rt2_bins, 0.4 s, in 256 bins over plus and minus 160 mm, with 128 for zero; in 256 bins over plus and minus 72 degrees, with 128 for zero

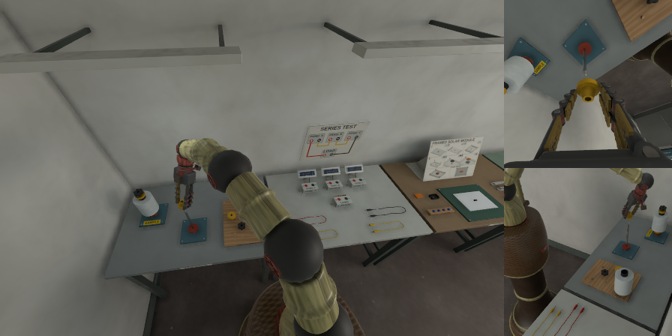R 658 313 312, -28 32 -91, -77 -64 1, 48. Camera 57 169 1103, 65 -23 -73, -33 -94 0

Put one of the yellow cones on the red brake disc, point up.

0 131 133 125 128 128 128 180
